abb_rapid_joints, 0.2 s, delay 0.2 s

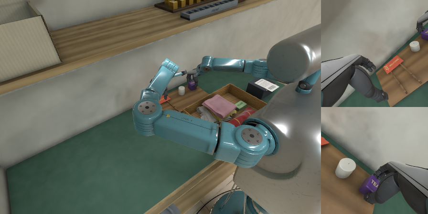R joints 84 12 -78 53 44 -63 52, 711 -112 40, 0 0 -100, 100 -9 0, 47, tips 15 15 124, 21 78 126, 4 78 125. L joints 106 41 -92 96 63 -72 60, 615 194 173, 0 0 -100, -100 -1 0, 77, tips 15 -1 125, 21 -93 126, 4 -93 125. Torso joints 251. Base. Camera -86 609 794, 65 -38 -66, -55 -84 -6
T_ROB_R: MoveAbsJ [84.5,11.7,-77.7,52.6,44.0,-62.7,52.4], vmax, fine, tool0;
T_ROB_R: g_MoveTo 47.5;
T_ROB_R: Set_thumb [15.3,15.3,124.5];
T_ROB_R: Set_index [21.2,77.9,125.7];
T_ROB_R: Set_middle [3.8,77.6,125.1];
T_ROB_L: MoveAbsJ [106.4,41.4,-91.7,96.1,63.4,-71.7,60.3], vmax, fine, tool0;
T_ROB_L: g_MoveTo 77.0;
T_ROB_L: Set_thumb [14.9,-0.8,124.6];
T_ROB_L: Set_index [21.4,-92.7,125.8];
T_ROB_L: Set_middle [4.0,-92.8,125.2];
Set_torso [251.3];
Set_base [0.0,0.0,0.0];

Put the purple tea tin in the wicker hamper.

T_ROB_R: g_MoveTo 27.3;
T_ROB_R: Set_thumb [15.3,17.7,124.6];
T_ROB_R: Set_index [21.2,72.8,125.7];
T_ROB_R: Set_middle [4.8,74.7,125.2];
T_ROB_L: g_MoveTo 77.2;
T_ROB_L: Set_thumb [15.0,-1.3,124.6];
T_ROB_L: Set_index [21.3,-92.1,125.8];
T_ROB_L: Set_middle [4.0,-93.0,125.2];
Set_base [-0.1,0.0,0.0];
